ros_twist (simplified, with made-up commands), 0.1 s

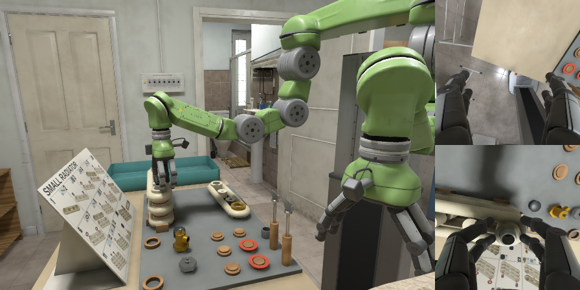R 543 -356 161, 0 0 -100, 14 99 0, 44, tips 18 -30 147, 18 30 147, -18 30 147, -18 -30 147. L 460 252 210, 0 0 -100, 0 -100 0, 126, tips 18 74 147, 18 -74 147, -18 -74 147, -18 74 147. Base. Camera 849 405 458, -55 -81 -21, -82 57 -2

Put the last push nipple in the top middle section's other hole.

right_twist: {linear: {x: 0.000, y: 0.001, z: 0.045}, angular: {x: 0.00, y: 0.00, z: 0.00}}
right_gripper: {position: 0.044}
right_thumb: {thumb_x: 0.000, thumb_y: 0.000, thumb_z: 0.000}
right_index: {index_x: 0.000, index_y: 0.000, index_z: 0.000}
right_middle: {middle_x: 0.000, middle_y: 0.000, middle_z: 0.000}
right_ring: {ring_x: 0.000, ring_y: 0.000, ring_z: 0.000}
left_twist: {linear: {x: 0.000, y: 0.000, z: 0.000}, angular: {x: 0.00, y: 0.00, z: 0.00}}
left_gripper: {position: 0.126}
left_thumb: {thumb_x: 0.000, thumb_y: 0.000, thumb_z: 0.000}
left_index: {index_x: 0.000, index_y: 0.000, index_z: 0.000}
left_middle: {middle_x: 0.000, middle_y: 0.000, middle_z: 0.000}
left_ring: {ring_x: 0.000, ring_y: 0.000, ring_z: 0.000}
cmd_vel: {linear: {x: 0.000, y: 0.000}, angular: {z: 0.00}}
